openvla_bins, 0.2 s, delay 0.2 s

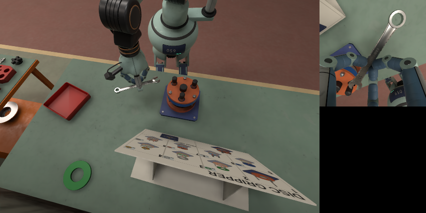R -81 -86 564, 4 51 86, -29 -82 50, 8, tips 0 -19 133, 6 4 133, -7 5 133. Base. Camera 614, -2 -48 -88

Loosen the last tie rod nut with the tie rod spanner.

133 138 143 127 130 133 0 128 128 128 128 128 128 128 128 128 128 128 128
